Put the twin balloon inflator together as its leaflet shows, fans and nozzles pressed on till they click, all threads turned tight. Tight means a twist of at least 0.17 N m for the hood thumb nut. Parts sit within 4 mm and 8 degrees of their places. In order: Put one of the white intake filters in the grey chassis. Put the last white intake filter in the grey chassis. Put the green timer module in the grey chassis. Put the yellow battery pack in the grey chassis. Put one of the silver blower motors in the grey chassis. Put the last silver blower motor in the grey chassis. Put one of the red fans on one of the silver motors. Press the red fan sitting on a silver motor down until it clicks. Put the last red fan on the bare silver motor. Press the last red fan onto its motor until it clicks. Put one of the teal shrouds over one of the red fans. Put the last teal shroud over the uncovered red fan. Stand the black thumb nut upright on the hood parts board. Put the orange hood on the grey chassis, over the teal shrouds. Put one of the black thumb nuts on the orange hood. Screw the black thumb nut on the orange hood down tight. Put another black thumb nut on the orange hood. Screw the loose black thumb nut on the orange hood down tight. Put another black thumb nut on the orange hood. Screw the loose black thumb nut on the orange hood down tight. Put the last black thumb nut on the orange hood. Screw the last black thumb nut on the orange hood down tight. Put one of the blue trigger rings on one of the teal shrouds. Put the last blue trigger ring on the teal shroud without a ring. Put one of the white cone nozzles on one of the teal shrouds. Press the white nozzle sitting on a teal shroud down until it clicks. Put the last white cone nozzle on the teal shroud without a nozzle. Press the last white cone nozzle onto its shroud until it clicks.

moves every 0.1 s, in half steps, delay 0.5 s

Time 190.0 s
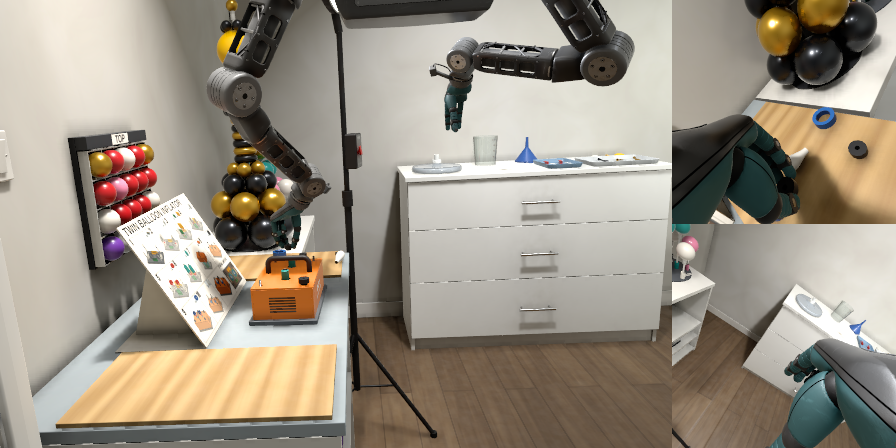C513 R587522648500600500506500600096t515488623i521606624m504606625r487607622e661483571 L462598630500600500588500452016t515470624i524441626m507437625r490459557e445490560

L490464378499422502500e529466421
L491464376497422501500e539462416
L492464379497422501500e575460405
L492466379499422502500e590454408
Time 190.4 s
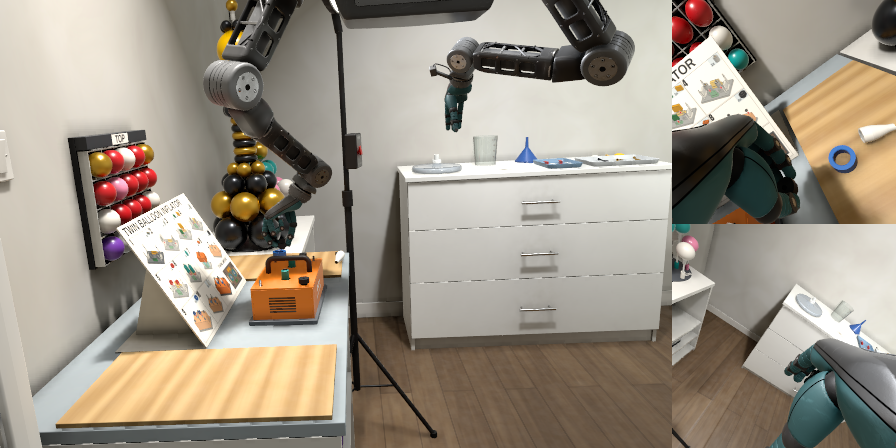C513 R588522648500600500506500600096t515488623i521606624m504606625r487607622e661483571 L459590604501600500600499507016t515470624i523441625m506437625r490457556e448486542

L492466374499424502500
L489466379499426502500e574446436
L490476389499430502500
L495492404500440500500
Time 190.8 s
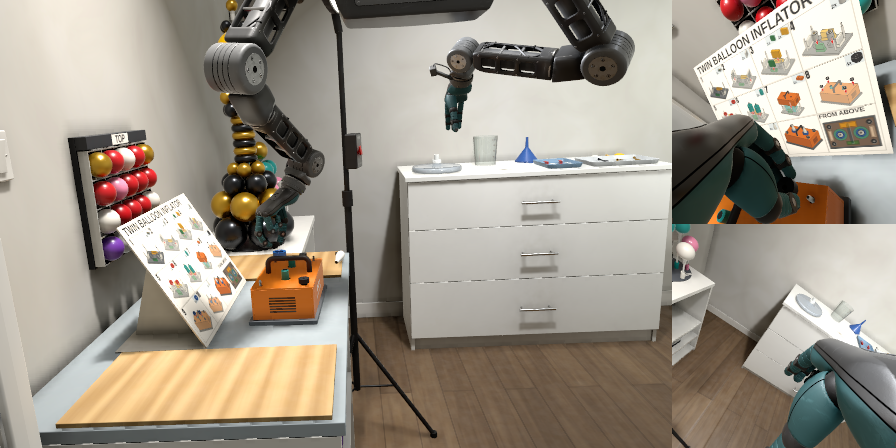C513 R588522648500600500506500600096t515488623i521606624m504606625r487607622e661483571 L457582577501600500580500561016t515470624i523441625m506437625r490457556e454479525

L494526439500462500500
L498554470497482501500
L502556494498494499500
L501542498500498500500
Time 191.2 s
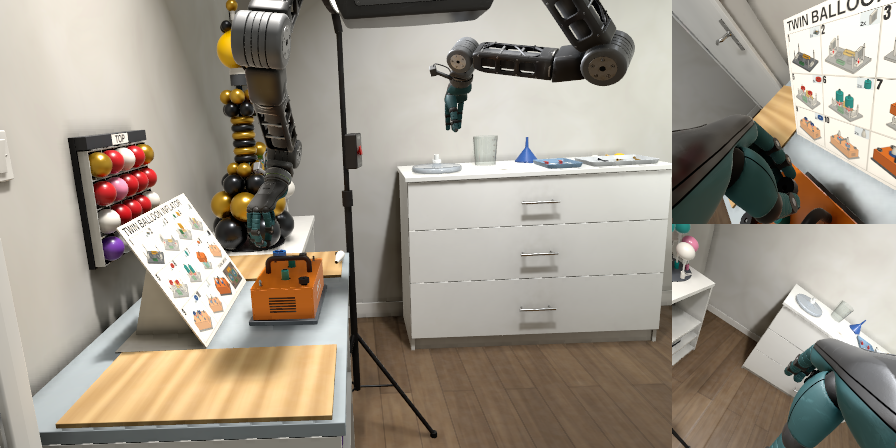C513 R587522648500600500506500600096t515488623i521606624m504606625r487607622e661483571 L455575551500600500534500594016t515470624i523441625m506437625r490457556e472468507

L498522499
hold
Lt499489497
L498500499
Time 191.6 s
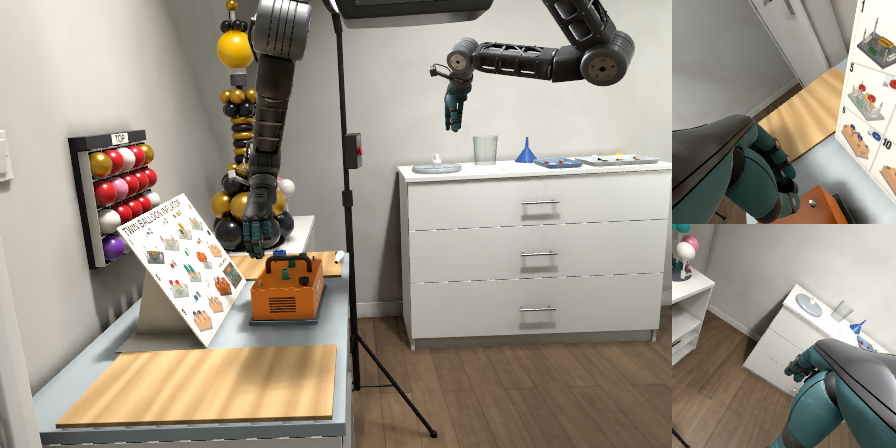C513 R587522648500600500506500600096t515488623i521606624m504606625r487607622e661483571 L454579536501600499503501600016t515470624i523441625m506437625r490457556e480467505

hold
L496504500502502501500e491498499
L494506498
L495508497501502503500
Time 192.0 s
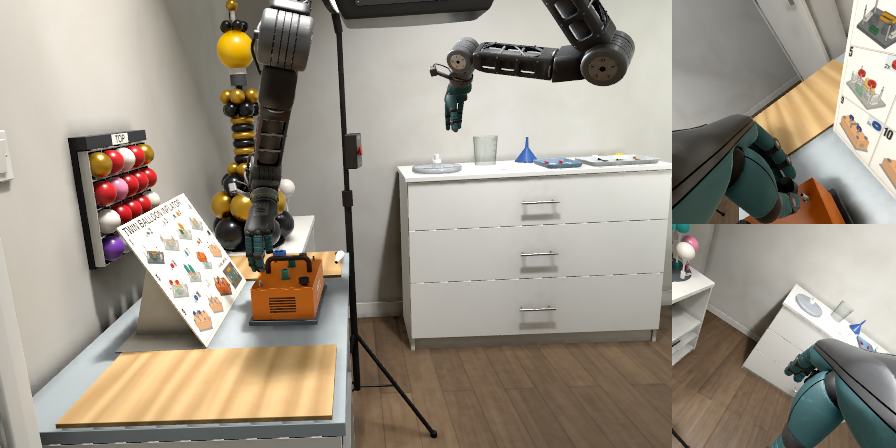C513 R588522648500600500506500600096t515488623i521606624m504606625r487607622e661483571 L454585536501600499502501600016t515470624i523441625m506437625r490457556e480470508

L500510500
L502512501
L500510500
L500510500
